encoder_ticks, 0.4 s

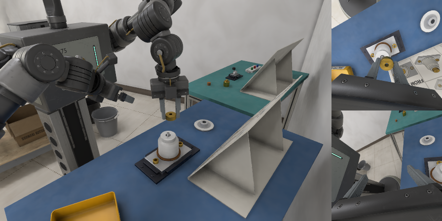R joints 76 37 -50 130 -66 23 -75, 366 -52 229, -23 77 -59, 96 10 -25, 110. L joints 118 -5 -112 78 -71 30 121, 551 -5 174, 4 0 -100, 78 63 3, 35. Torso joints 691. Base. Camera 842 -474 510, -48 72 -50, 84 54 -3
2917,2474,1476,3533,1296,2309,1193,110,3391,1996,768,2931,1236,2395,3426,35,691,0,0,2048

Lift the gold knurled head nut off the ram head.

2929,2461,1446,3553,1260,2127,1313,110,3412,2187,788,3188,1242,2225,3611,0,691,0,0,2048
